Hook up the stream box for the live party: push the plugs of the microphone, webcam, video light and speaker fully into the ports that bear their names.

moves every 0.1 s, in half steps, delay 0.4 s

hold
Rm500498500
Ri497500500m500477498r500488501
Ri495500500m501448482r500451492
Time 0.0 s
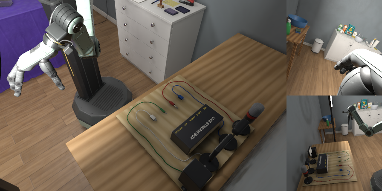C550 R411618357490597477407482467115t519487648i527625649m505626650r484626645e434634439

Ri493500499m502436455r502430465
Rm502454450r503441438
Rm502480465r504473445
hold
Rm500498492r500500491
Ri500501500m500500494
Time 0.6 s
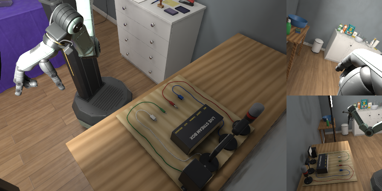C550 R411618357490597477407482467091t519487648i522623649m506572630r483576635e434634439

R512502501t500503501i500497500
R528506503499498498500t500507501i500494500
R550512503497496497500t500510501i500491500
R570516503497496497500t500511500i500490500
R588518504496494495500t500510500i500490500
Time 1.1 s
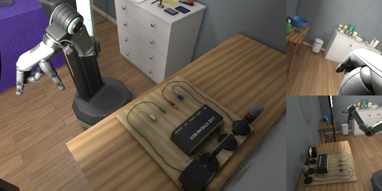C550 R411618357490597477407482467080t520487648i520621650m508552590r487549580e434634439

R595520505496494495500t500510500i500489498
R596522508496494495500t500510500i500489492
R597524510497492495500t500510495i501490486
R597524515497492493500t501511488i502491483
R597522519495492494500t501510484i502492488
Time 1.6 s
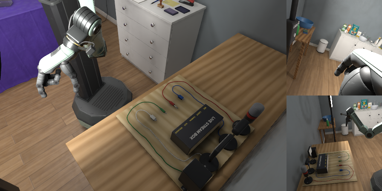C550 R426621357493596474408484464060t520501649i520607650m508553590r487549580e441636443

R596522522495492494500t501507487i501491495
R595522524497494495500t501507491i501490499
R592522528497494495500t501508495i501489500
R592522532497492493500t501510498i501495500
R591524535497492493500t500508499i500495500
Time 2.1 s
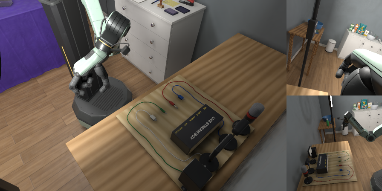C550 R456628361500595469410486458031t521520635i522588631m508553590r487549580e453639450

R591522539497494495500t500506500i500497500
R588522543497494495500t500507500
R587522546497492493500t501499499i501497499m500500499r500500499
R585522546497492493500t501506497i502490496m500500497r500500497
R583522550497492495500t500499500i500499500m500500501r500499500
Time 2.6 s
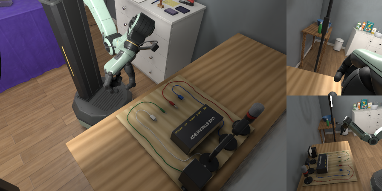C550 R480634368507594466412489453015t522531629i523578631m508553590r487549580e464641458

R581524555499492494500t499502501i499503501m500500501r500500501
R580524558498494492500t500501501
R579522561497494493500
R575522562497492495500t500501500
R572524566499492494500
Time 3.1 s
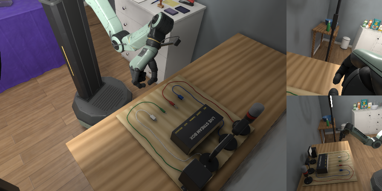C550 R507641382514592464415492447005t523537628i524571629m508552589r487548579e472644469

R569526567499492494500
R564528567497492495500
R559528565497494495500
R552526564499494494500
R549526563499494494500
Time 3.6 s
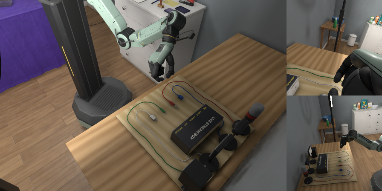C550 R526647398521590463418496443006t522538629i524575630m508552589r487549580e478646480

R546526562499494494500
R545526559500494496500
R535522548498494496500
R524514533
R513506518
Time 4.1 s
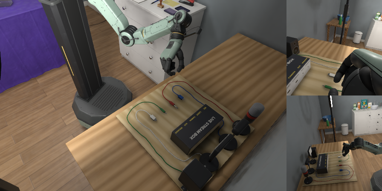C550 R544655418529588462422499438006t522538629i524575630m508552589r487549580e481649491

R504502505
hold
R500500500
hold
R500504500
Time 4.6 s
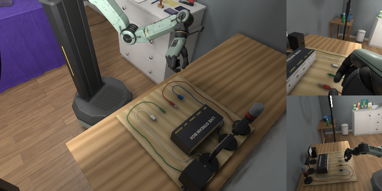C550 R551659427532587462424499435006t522538629i524575630m508552589r487549580e482650497

R500516500e500516500
R500530500e500534500
R500542500e500544500
R500550500e496546500
R500550500e496544500
R500544500e498542501
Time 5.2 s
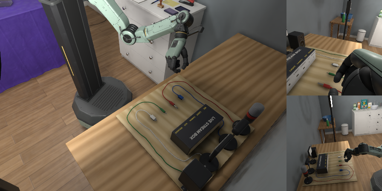C550 R551661427532587462424500435006t522538629i524575630m508552589r487549580e482651497

R500540500e500542500
R500542500e500542500
R500540500e500542500
R500542500e500542500
R500538500e500540500
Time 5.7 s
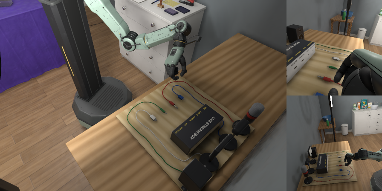C550 R551674427532587462424500435006t522538629i524575630m508552589r487549580e481663498

R500526500e504536498
R500510500e504520498
hold
hold
hold
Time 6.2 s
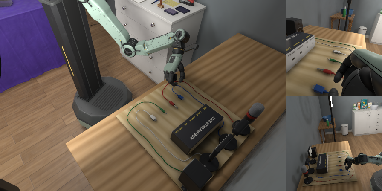C550 R551685427532587462424500435006t522538629i524575630m508552589r487549580e481675498

hold
R498514492
R497528484
R495540476502498499500
R495548471
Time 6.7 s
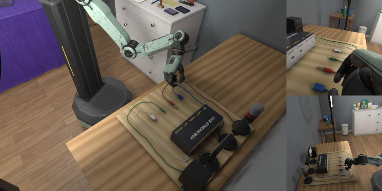C550 R551686427532587462424500435006t522538629i524575630m508552589r487549580e482677497

R501548473
R505542482t500501500i500499500
R506530489t500504500i501495500
R504518494t500504500
R502508499t500504500i501495500
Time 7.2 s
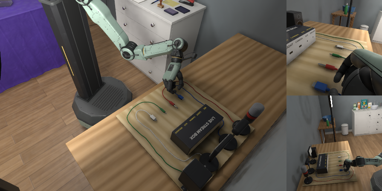C550 R550695422532587463424500435006t522538629i524575630m508552589r487549580e479679496

R500504500i500495500
Rt499503500i500495500
Ri500495500
Rt500504500i501495500
Rt500504500
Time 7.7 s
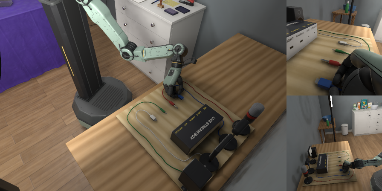C550 R552702419532587463424501435001t523542629i525570630m508552589r487549580e478679495

Rt500499500i500499500
Rt500503498i500496498m500500499r500500499
R499502498t500504498m500500497r500500497
R500486496i501496498m500500496r500500496
R499470487m500500496
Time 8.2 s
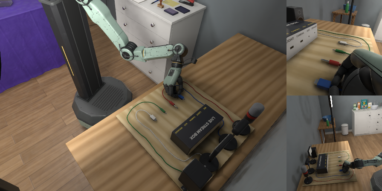C550 R552702420533587463424501435000t523544629i525564631m508552589r487549580e478679495

R489468463501502502500m500500497r500501497
R478474438504502505500t500505498m500500496r500500497
R470480417506502504500m500500496r500500497
R468484407506504504500m500500496r500501497
R476486405506504504500i501495498m500500496r500501497
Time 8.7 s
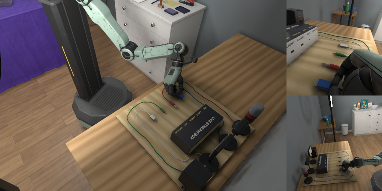C550 R551698417532587463424500435000t522544629i525563631m508552585r487549576e479678494

R488490408506502504500t501506498i501494497r500501497
R507496424t501507497i501493496m500501497r500501497
R520498444t501508496
R520500467i501492495r499501498
R515500484t502509495i502491494
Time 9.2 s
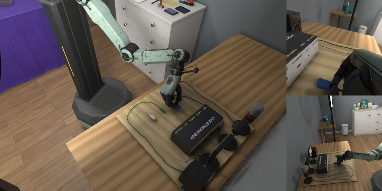C550 R544693393527591468422501437000t522544629i525563631m508553579r487550571e481671481

R511500490
R508498494t501507497i501494496m500501499
Rt501504498i501496497
R502500499
Rm500499501
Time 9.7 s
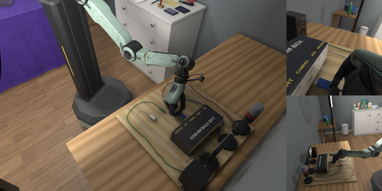C550 R548694382527591469422501437000t522544629i525563631m508554576r486551568e486661472

Rr501500501
hold
R500500500502500499500
R502500499505502496500
R501502497504502494500
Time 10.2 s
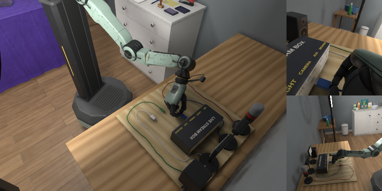C550 R549693381527591469422501437000t522544629i525563631m508554576r486551567e487660471

R500502496505500496500
R501502497505500496500
R502500495505500496500
R504500494504500498500
R506498495503500501500
R506498495503500503500
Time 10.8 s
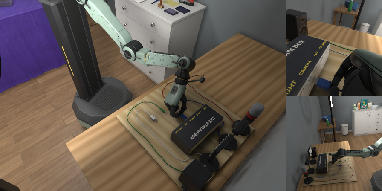C550 R549694381529591471422505438000t522544629i525563631m508553577r487551568e486660470

R507496492503500503500t501505497i501495497
R512496488t501506497i501494497
R517498485t501507497i501493496m500501499r499500499
R516498486500500500500t502508497i501492496
Rt502509496i502491495
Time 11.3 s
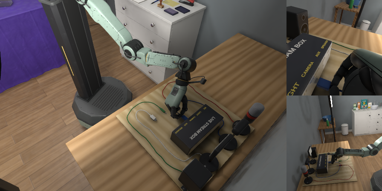C550 R550694380530592475422508438000t522544629i525563631m508553577r487551568e487656468

hold
hold
R505498496
R502498499t501507497i501493496
R501500502t500502499i500497499
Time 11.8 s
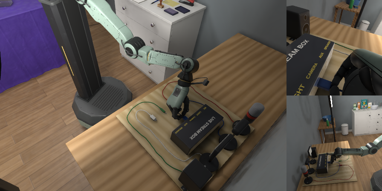C550 R551694378529593476421508439000t521545629i525564631m508554576r486551567e489652466

R499500503t500499500i499500500
R497500503i500501500
R496498506t500498500i500502500
R491488513t500498500i500503500m500500501r500500501
R480478518t500495500i499507500m500499506r500498506
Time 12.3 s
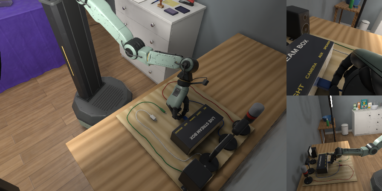C550 R551694379529592475421509439000t522545629i526564631m508554576r486551567e489654467

R460478518496498500500t500493500i498509499m500499507r501499506
R440484519493498499500m500500507r501499506
R425492515491498500500t500498500m500500507r500499506
R416498510487496500500t500501500m500499506r500499506
R409508507487496500500r500499504
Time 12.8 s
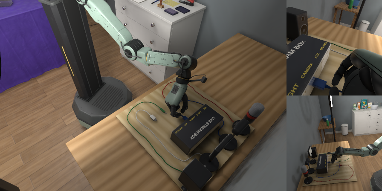C550 R549691381529592475422509438000t522542629i525567631m508554578r486551569e487657468

R404516507488498499500
R410520506491498500500m500500501
R423526505
R442526503497500499500
R461520502
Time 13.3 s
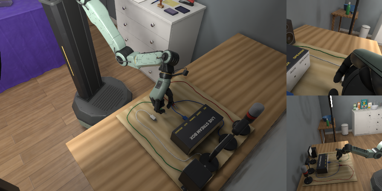C550 R531688385531589468424504435007t522538629i524575631m508553588r486549579e472676476

R478512501
hold
R500500500
hold
hold
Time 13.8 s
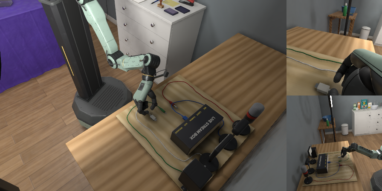C550 R510694386533587463425501434006t522538629i524575631m508552589r487548579e457687483

R502506499
R505516496
R506524495501502502500
R508526494
R508522494t500503500i500496500
R505516496t500504500i500495500
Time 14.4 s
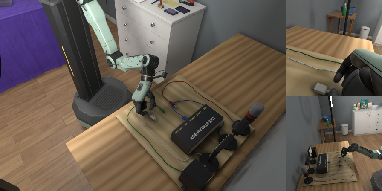C550 R509696386533587463425501434006t522538629i524575631m508552589r487548579e457687484

R501508497t500504500
R500504500t500503500i501495500
Rt500503500i501495500
Rt500503500i501495500
Rt500504500i500495500
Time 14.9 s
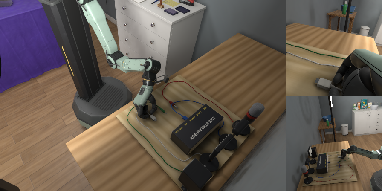C550 R511702384532587463424500435002t522540629i524572631m508552589r487548579e457687484

Rt500504500
Rt500504500i500499500
Rt500502498i501497498
Rt500504498i501495497m500500498r500500498
R501494497m500500496r500500497
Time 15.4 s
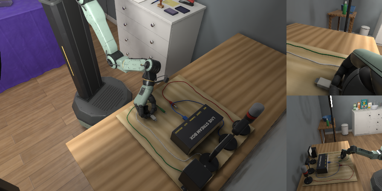C550 R511702385532587463424500435000t523543629i525565631m508552589r487548579e457687484

R504476498r500500496
R519460502m500500496
R541456512t500505498i501495498m500500496r500500497
R562458520i501496498m500500496r500500497
R581464522m500500496r500500497
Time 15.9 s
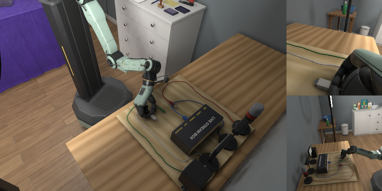C550 R511701384532587463424500435000t522544629i525563631m508553587r487548578e457687483

R591474520503500503500i501495498m500500496r500501497
R597486515506498504500t501506497i501494497r500501497
R599494509506496504500m500501497r500501497
R596498508507496506500t501508497i501493496r500501498
R586502504506498504500t501508496i501492495m500501498r500501498
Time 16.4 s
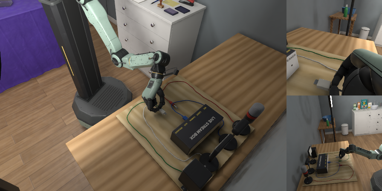C550 R524691388532587463424500435000t522544629i525563631m508553581r487549573e467681481

R569510501503498503500t502509495i502491494r500502498
R546516499503498501500t501510495i502490494
R524516495
R510512493
R507508492t501508496i502492495
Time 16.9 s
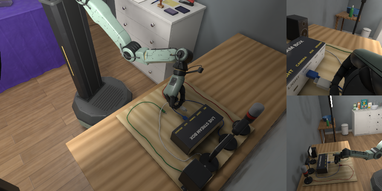C550 R550689391528591469425500434000t522545629i525563631m508554576r487550569e486665477

R505506496t501505497i501494496
Rt501504498i501495497
Rr500500501
Rm500500501
hold
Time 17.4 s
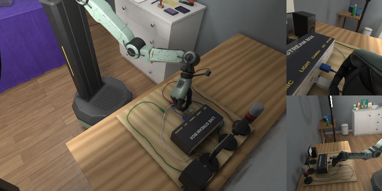C550 R558693389528591470426501433000t522545629i525563631m508554576r487552567e491659475

R499502498
R501504497503502497500
R501506497505504496500
R501506497505504496500
R502506495503504497500
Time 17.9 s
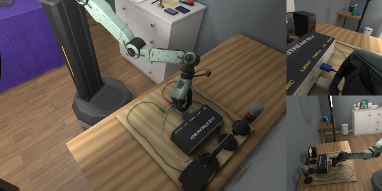C550 R558693389528591470426501433000t522545629i525563631m508554577r487552568e491659475

R504502494504502498500
R504500494504502500500
R505498496505500502500
R503496497504500505500
R501494497504500505500t501505497
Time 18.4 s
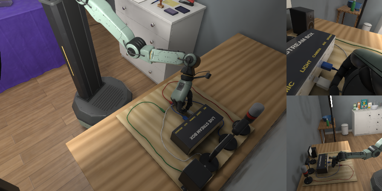C550 R558695388530591472424505436000t522545629i525563631m508554577r487552568e491657474

R502496499504500505500t501506497i501494496
R502498499504500505500t501507497i501493496m500500499
R504496498506500504500t501508496r500500499
R501496497506500504500t502509496i502491495
R501496497503500503500t502510495i502491494
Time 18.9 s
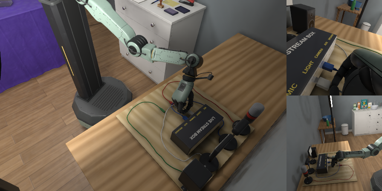C550 R559695388527593476423506436000t522545629i525563631m508554577r487552568e493653471

R503496497504500505500
R505496496504500505500
R505496496503500503500
R509496491503500501500
R515498484
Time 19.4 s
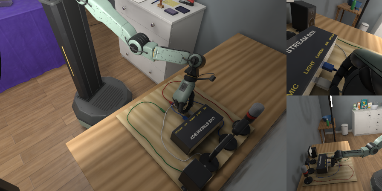C550 R559694388524595480423506437000t522545629i525563632m508554576r487552567e495648469

R515498484
hold
hold
hold
R504498498
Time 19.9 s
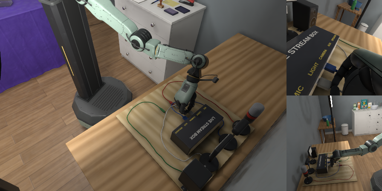C550 R560693386521596483423506437000t521545629i525564632m508554576r487552567e498640467

R501498502t502507497i501492496
R499500503t501502499i501497499
R497500503t499500500i500501500
R495500504t500499500
R494498507i500502500
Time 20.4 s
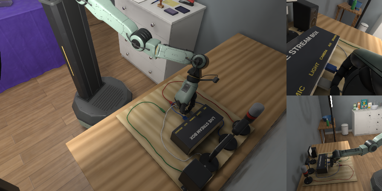C550 R560693386522596483423506437000t521545629i525564632m508554576r487552567e498640467

R490488511t500497500i499503500m500499502r500499502
R482480519t501494500i499507499m500499507r500498506
R477482526495500498500t501492500i499509499m500498509
R472488530491500495500t501494500m500499509r500499507
R469492532489498496500t500498500m499500506r500499506
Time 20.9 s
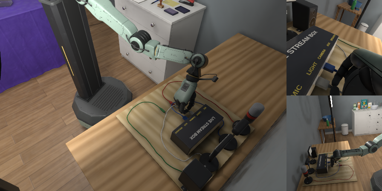C550 R560693387522596483423506437000t521544629i525565632m508554576r487552567e497643468

R465496534489498494500t500501500m499501504r500499506
R460502538486500493500
R454508543483500492500m500500502
R453514546483498492500
R450524545486500493500
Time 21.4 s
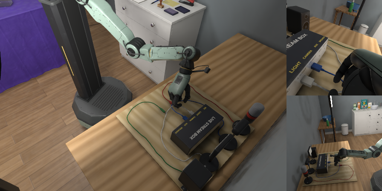C550 R552688395525594477424504435007t522537629i524574631m508552587r487549577e490658474

R455530541489500496500
R468528530
R482520517
hold
R498504501
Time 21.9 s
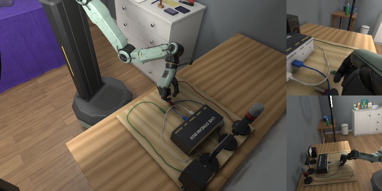C550 R541691405532588465424501435006t522538629i524575631m508552590r487549580e476678487

hold
hold
R503510497
R504520494
R506526493
R506526493t500501500i500498500
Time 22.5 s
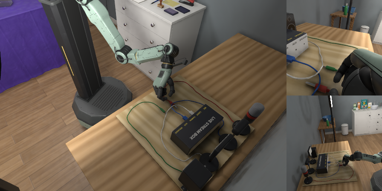C550 R536695410532587463425500434006t522538629i524575631m508552590r487549580e470683492

R505520496t500504500i500495500
R503512497
R502506499t500504500i500495500
Ri501494500
Rt500503500
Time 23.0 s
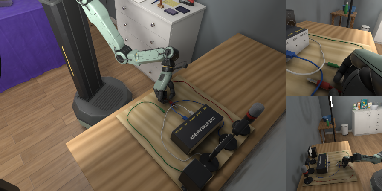C550 R538700408532587463425500434006t522538629i524574631m508552590r487549580e470684491

R499504498t500503500i501494500
Rt500504500
Rt500504500i500499499
Rt500503498i500496497m500500499r500500499
Rt500506497i501493496m500500497r500500497
